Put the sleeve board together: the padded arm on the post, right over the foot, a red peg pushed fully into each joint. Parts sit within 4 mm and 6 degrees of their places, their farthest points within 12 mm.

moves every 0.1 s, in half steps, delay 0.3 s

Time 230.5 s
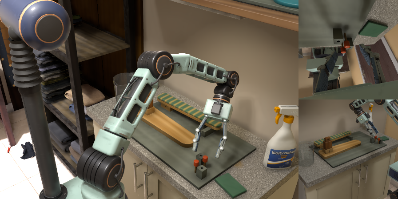C531 R552693483469571436590500456074e505608486

hold
hold
hold
hold
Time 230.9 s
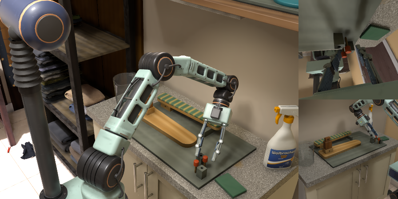C531 R552697483469571436590500456043e506609487

hold
R500500500500500500465
hold
hold
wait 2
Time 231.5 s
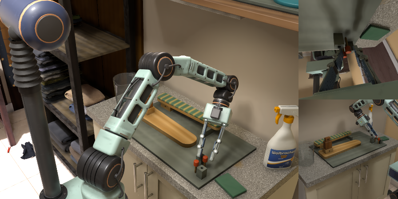C531 R552697483469571436590500456033e505609487

hold
hold
hold
R500486500501500498500
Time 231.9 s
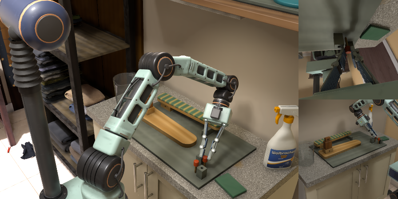C531 R552697483469571436590500456017e505609487

R500468500504502498500
R497442500506502495500
R494428505510502493500
R476440522517504488500
R455466539520506483500e440448470
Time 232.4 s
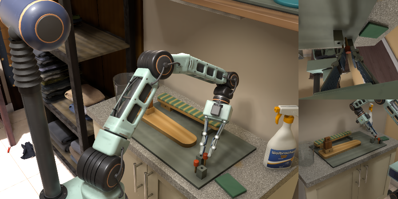C531 R552693483470572438590499456017e505607486

R440488553522508481500
R431498561526508479500
R430504562528508479500
R430504562528508479500
